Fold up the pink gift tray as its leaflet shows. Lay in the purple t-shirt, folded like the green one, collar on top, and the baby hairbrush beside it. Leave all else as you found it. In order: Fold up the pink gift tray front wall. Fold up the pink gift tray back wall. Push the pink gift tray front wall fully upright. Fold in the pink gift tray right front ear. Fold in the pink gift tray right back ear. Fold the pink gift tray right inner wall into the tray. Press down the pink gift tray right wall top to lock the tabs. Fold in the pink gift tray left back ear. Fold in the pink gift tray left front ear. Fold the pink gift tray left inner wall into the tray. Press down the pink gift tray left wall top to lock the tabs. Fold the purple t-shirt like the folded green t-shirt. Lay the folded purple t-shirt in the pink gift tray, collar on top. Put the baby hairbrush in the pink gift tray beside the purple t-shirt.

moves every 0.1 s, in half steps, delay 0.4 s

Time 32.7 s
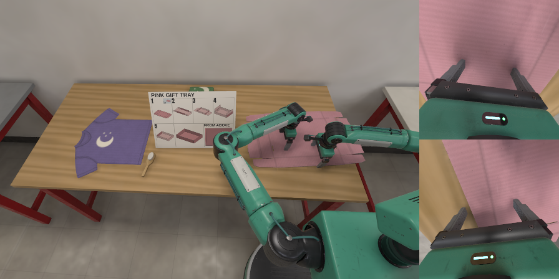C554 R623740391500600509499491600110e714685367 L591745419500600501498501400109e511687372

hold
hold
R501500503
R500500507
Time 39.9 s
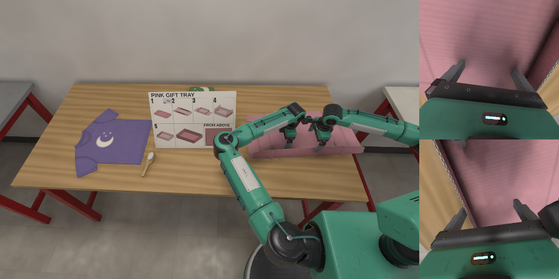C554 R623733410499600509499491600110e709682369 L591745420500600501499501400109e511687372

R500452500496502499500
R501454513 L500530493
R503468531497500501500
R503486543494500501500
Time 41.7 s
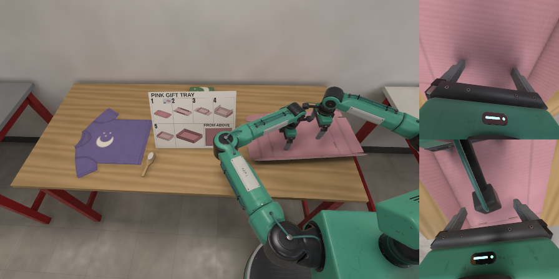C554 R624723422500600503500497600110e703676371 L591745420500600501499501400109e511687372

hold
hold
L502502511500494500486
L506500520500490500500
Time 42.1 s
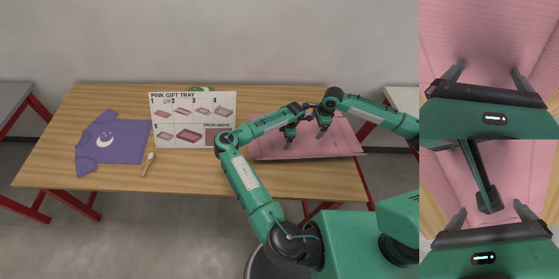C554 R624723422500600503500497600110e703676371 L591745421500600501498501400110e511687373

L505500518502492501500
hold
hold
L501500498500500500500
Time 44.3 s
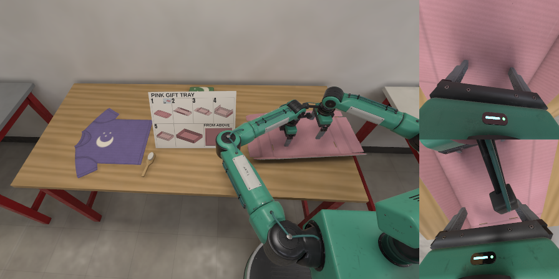C554 R624723422500600503500497600110e703676371 L592745423500600501502501400096e513687373

L497514472502506501500
L495514478
L497514483502504501500
hold
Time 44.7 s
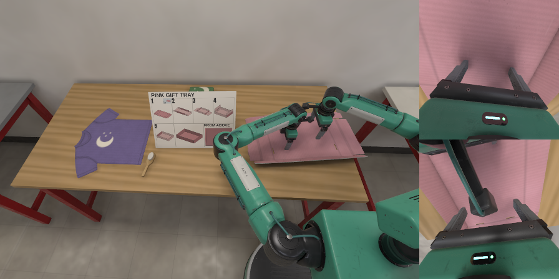C554 R624723422500600503500497600110e703676371 L592745418500600501499501400096e510687372

hold
hold
L498518496
L498522496
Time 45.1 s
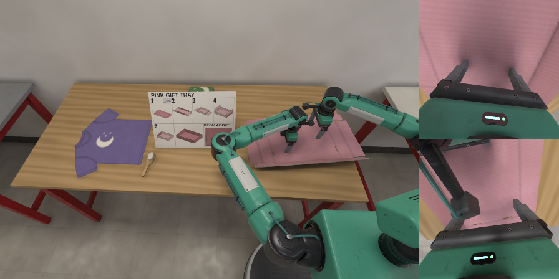C554 R624723422500600503500497600110e703676371 L591745414500600501497501400095e508687371

L498526496
hold
L498528496
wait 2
R500500519497498501500
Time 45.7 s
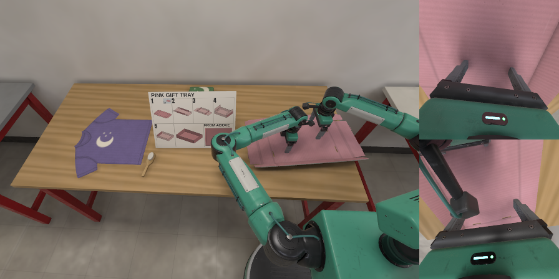C554 R624723422500600504500496600110e703676371 L591745413500600501496501400095e509688371

R499504538496496499500 L498530496
R499512559496496499500
R499520574493494500500
R499530578493494500500
R498540575493494500500
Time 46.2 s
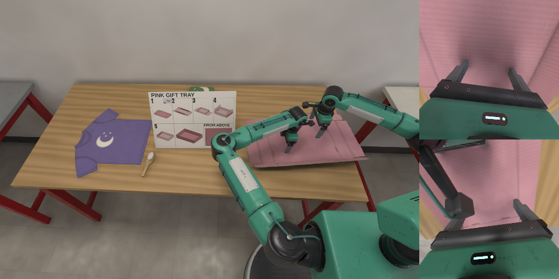C554 R624723424500600502499498600110e702677371 L591745413500600501496501400095e509688371

R498552568496496499500
R497560555496500499500
R498556539
R500544526500500500500
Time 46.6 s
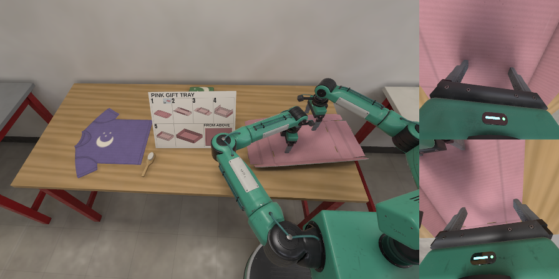C554 R624728439500600497494503600110e690679374 L591745413500600501496501400095e509688371

R501526513
hold
hold
hold
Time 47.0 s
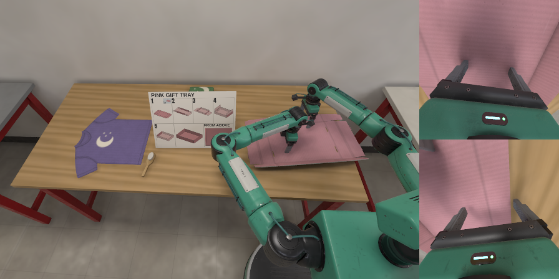C554 R623740450500600493494507600110e674684375 L591745413500600501496501400095e509688371

hold
R500502500
R500504500
R501506498
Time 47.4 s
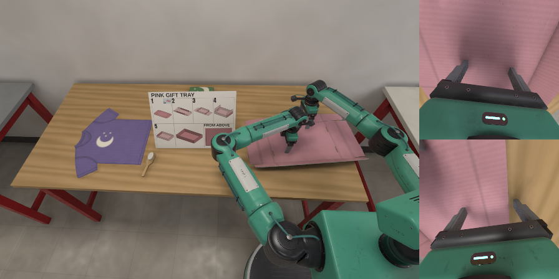C554 R623742451500600494494506600110e671686375 L591745413500600501496501400095e509688371

hold
R501504498
R500504500
R500506500
hold
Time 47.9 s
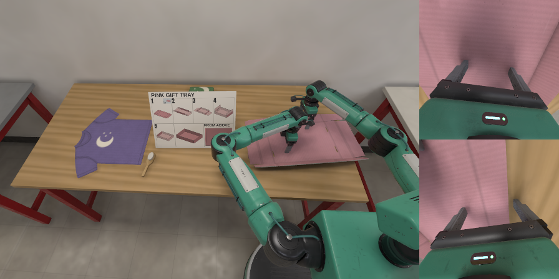C554 R623743451500600494494506600110e671686374 L591745413500600501496501400095e509688371

R501504498
R501500498
hold
hold
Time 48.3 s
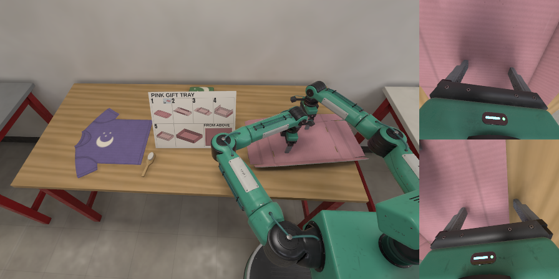C554 R623744451500600494494506600110e671687374 L591745413500600501496501400095e509688371

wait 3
R502502494
R502502489
R503504488501500498500
R503504488
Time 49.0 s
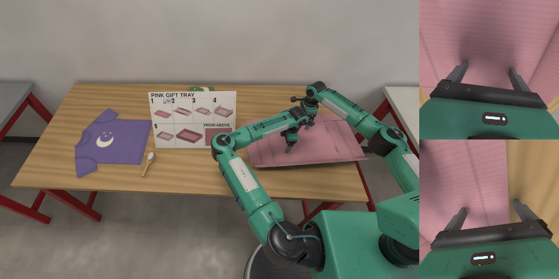C554 R623744451500600494494506600110e671687374 L591745413500600501496501400095e509688371

R503504488500500500500
R502502487
R502502487
R500502486 L498530496
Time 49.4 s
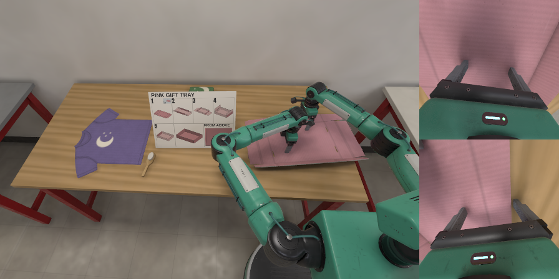C554 R623744450501600495494505600110e674687375 L591745413500600501496501400095e509688371

R499502487
R498502489
L498528499
hold
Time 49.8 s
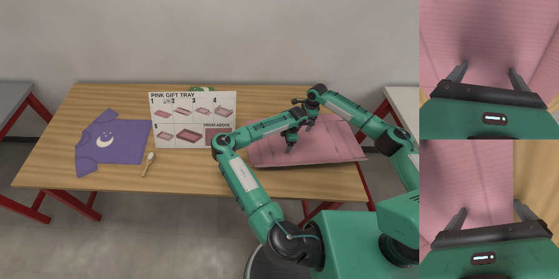C554 R624744448500600496494504600110e678688375 L592745413500600501496501400096e509688371

hold
R497500491
R498498489
R498496489
R498496489493498500500
R497494491
R495492489492498502500
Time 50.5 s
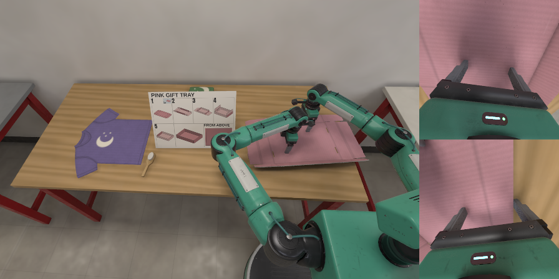C554 R624744448501600497494503600110e679688374 L592745413500600501495501400096e508688371

R495490489490498501500
R495488489490498501500
R495488489490498501500
R495488489490498501500
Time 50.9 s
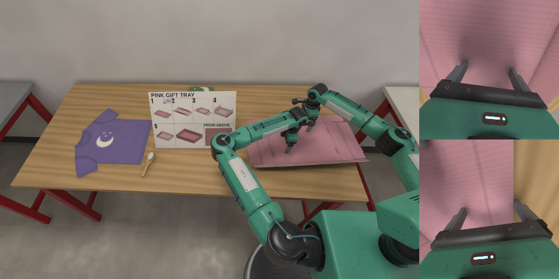C554 R624743447501600495495505600110e679687374 L592745413500600501495501400096e508688371

R495486489490498501500
R493486488490498501500
R494484487490498501500
R494486487492498502500
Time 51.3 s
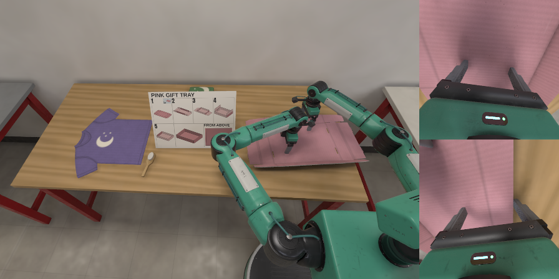C554 R624741447501599489495511599110e676686375 L592745413500600501495501400096e508688371

R494490487
R501496496497498501500
hold
L497530501
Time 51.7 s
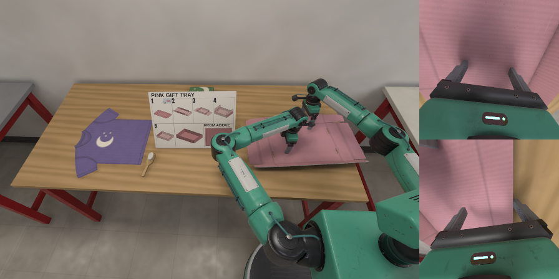C554 R624739446502599485495515599110e672685375 L592745413500600501494501400096e508688371

hold
hold
hold
R503500499
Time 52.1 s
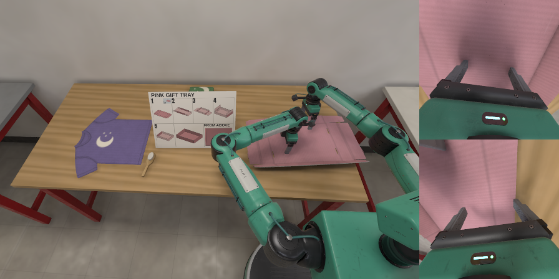C554 R624738445501598483494517598110e671685375 L592745413500600501494501400096e509688371

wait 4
L497534501
hold
L497536501
hold
hold
R497504505502500501500
R491506506504502501500
